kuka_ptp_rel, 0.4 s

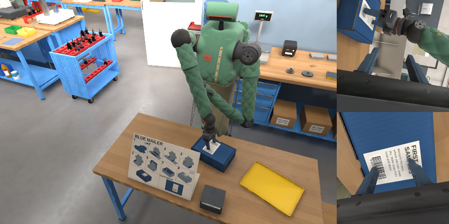R joints 119 -18 -147 99 -42 17 166, 646 232 93, 4 20 -98, 99 -12 1, 66. L joints 9 14 -58 142 112 106 -50, 486 79 243, 85 47 -21, 26 -3 97, 60. Torso joints 751. Base. Camera 1587 524 1212, -63 -42 -65, -52 85 -4

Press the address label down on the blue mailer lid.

R: PTP_REL {A1 5.16, A2 3.71, A3 4.45, A4 2.83, A5 0.42, A6 4.35, A7 -0.05}
R: GRIP(83.0)
L: PTP_REL {A1 -0.14, A2 0.06, A3 -0.23, A4 0.03, A5 -0.29, A6 -0.01, A7 0.14}
SET_torso({t1 1.6})
